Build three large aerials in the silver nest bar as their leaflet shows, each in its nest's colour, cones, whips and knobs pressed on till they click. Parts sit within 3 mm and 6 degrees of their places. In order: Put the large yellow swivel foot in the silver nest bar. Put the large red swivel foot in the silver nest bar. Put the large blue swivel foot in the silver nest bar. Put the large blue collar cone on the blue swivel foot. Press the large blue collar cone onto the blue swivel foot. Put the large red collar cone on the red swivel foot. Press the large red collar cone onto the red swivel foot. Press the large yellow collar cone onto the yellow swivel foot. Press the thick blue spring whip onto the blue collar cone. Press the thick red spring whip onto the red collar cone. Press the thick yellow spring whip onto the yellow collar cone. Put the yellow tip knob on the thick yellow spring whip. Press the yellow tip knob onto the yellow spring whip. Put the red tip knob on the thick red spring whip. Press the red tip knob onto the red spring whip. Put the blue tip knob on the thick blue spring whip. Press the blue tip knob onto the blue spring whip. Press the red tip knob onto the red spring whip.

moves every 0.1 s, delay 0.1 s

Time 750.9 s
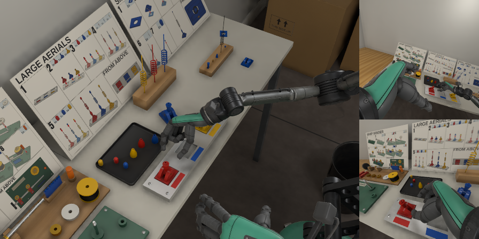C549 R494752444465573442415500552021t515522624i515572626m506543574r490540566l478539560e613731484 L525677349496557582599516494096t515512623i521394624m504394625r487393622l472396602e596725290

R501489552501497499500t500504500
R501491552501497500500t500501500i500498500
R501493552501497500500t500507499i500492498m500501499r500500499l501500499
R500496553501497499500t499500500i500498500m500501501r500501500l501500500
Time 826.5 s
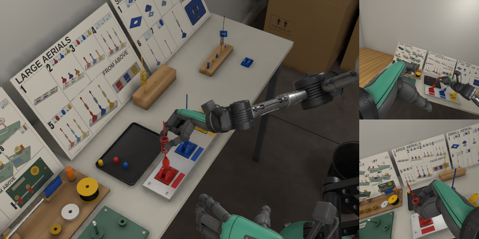C549 R490728428434565463452501588004t516533624i516559626m506545563r490543556l478542552e596727473 L525677349496557582599516494096t515512623i521394624m504394625r487393622l472396602e596725290

R500510500
R499512500
R499514500
R500514500
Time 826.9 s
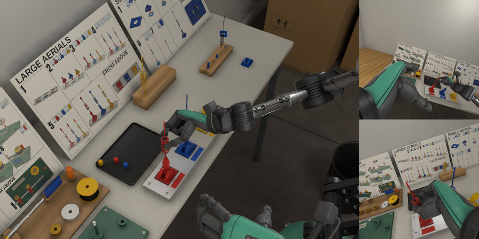C549 R490729428433565463452501588004t517533624i516559625m506545563r490543556l478542551e597728473 L525677349496557582599516494096t515512623i521394624m504394625r487393622l472396602e596725290

hold
hold
R499508500
R499503500
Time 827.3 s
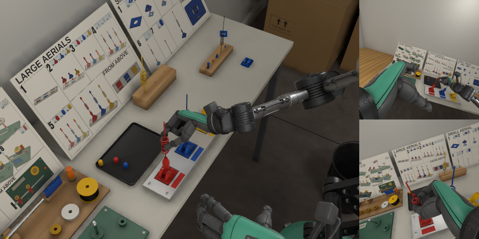C549 R490729428433565463452501588004t517533624i516559626m506545563r490543556l478542551e597728473 L525677349496557582599516494096t515512623i521394624m504394625r487393622l472396602e596725290

R499500500
R499497500
R500496500
hold
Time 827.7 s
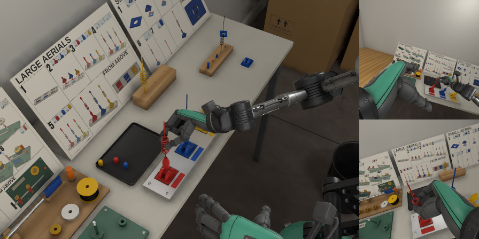C549 R490728428434566463452501588004t516533624i516559625m506545563r490543556l478542551e596728473 L524677349496557582599516494096t515512623i521394624m504394625r487393622l472396602e596725290

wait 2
R500499500
hold
Rt504527489i505472487
R500501500t501510497i501490497
R500502500t500499500i500501500
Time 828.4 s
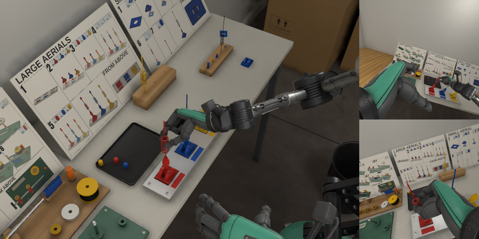C549 R490728428434566463453501588005t516532624i516560626m506545563r490543556l478542551e596728473 L525677349496557582599516494096t515512623i521394624m504394625r487393622l472396602e596725290

R501502500t500499500i500501500
Rt500499500i500501500
Rt500498500i500502500
R501499501t500495499i499505499m500500502r500499501l500499501
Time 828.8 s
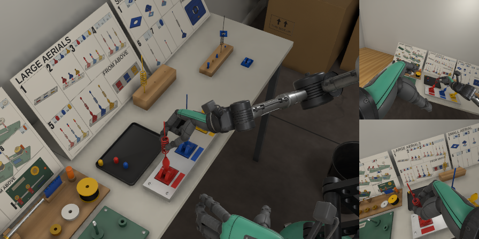C549 R490728428434566463452502588008t515530624i516562626m506545563r490543556l478542551e596728473 L525677349496557582599516494096t515512623i521394624m504394625r487393622l472396602e596725290

R506494503t500492500i499509499m500499505r500500503
R511490506t500494500m500499504r500499504l501498504
R516489506500501500500i500504500m500499507r500497505l501497504
R520492505500502500500t500500501m500500505r500497504l501499505e508500509
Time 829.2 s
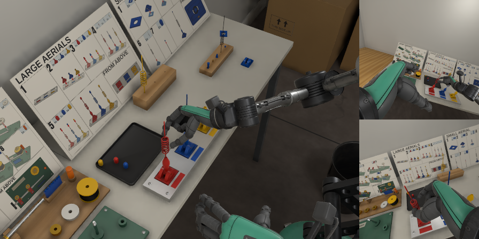C549 R494725430434566464453502588019t515523624i515571625m506543568r490541561l478539555e598728475 L525677349496557582599516494096t515512623i521394624m504394625r487393622l472396602e596725290

R528497504500503500500m500500505r500498504e514503510
R536502506500505500500t500501500r500500502l500501503e521507510
R541507512500507500500m500500502r500500502l500500502e527508512
R539508520500508500500e530506516
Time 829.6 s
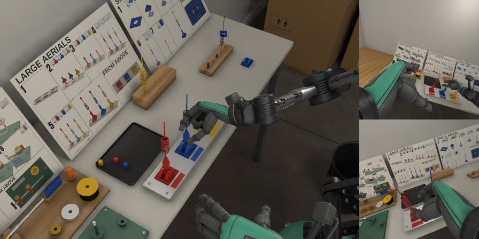C549 R508725433431566468459501591018t515524624i515571625m506543573r490540564l478539559e606730480 L525677349496557582599516494096t515512623i521394624m504394625r487393622l472396602e596725290

R529508531500508500500r500501502e529502519
R517508541500509500500e525497520
R503506546500510500500e518494518
R492504548500511499500e509493513
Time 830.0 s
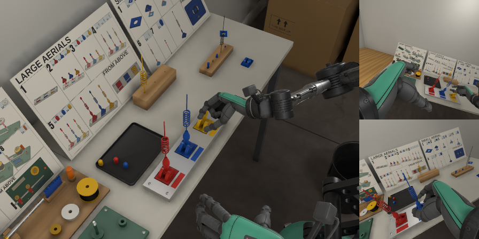C549 R516728449428565477471501596018t515524624i515571625m506543574r490540566l478539559e617730488 L525677349496557582599516494096t515512623i521394624m504394625r487393622l472396602e596725290

R484503548500511499500e501493508
R480502546501511500500e495494505
R476502544501511500500e490495502
R474502543500511500500e486495500
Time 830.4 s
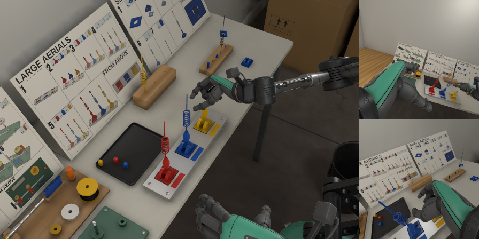C549 R508729469426566489487501599018t515524624i515571625m506543574r490540566l478539559e615727491 L525677349496557582599516494096t515512623i521394624m504394625r487393622l472396602e596725290

R472501542500511500500e482494498
R470501541501511500500
R468501539501510500500
R467502538500509500500
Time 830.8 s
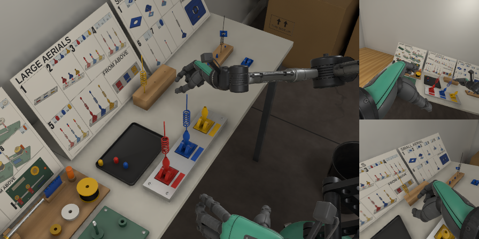C549 R495730487425566501502501600018t515524624i515571625m506543574r490540566l478539559e607724489 L525677349496557582599516494096t515512623i521394624m504394625r487393622l472396602e596725290

R468503535500507500500
R470504530501506501500e477489495
R476504521501504501500
R483504513
